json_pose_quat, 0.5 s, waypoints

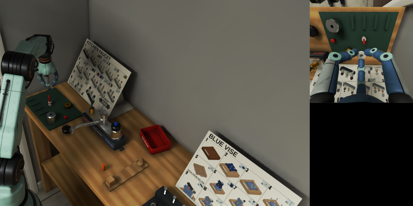R 380 410 146, 0 -1 -100, 52 85 -1, 20, tips 0 -17 146, 15 9 147, -17 10 146. Base. Camera -189 -810 1125, 59 50 -63, 71 -70 11
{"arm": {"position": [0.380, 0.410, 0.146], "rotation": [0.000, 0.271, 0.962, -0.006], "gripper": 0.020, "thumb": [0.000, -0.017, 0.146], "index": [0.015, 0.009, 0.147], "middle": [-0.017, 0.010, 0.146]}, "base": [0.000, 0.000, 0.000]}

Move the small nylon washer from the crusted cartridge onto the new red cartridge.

{"arm": {"position": [0.375, 0.422, 0.110], "rotation": [-0.001, 0.271, 0.963, -0.003], "gripper": 0.005, "thumb": [0.000, -0.014, 0.145], "index": [0.009, 0.005, 0.144], "middle": [-0.011, 0.007, 0.144]}}
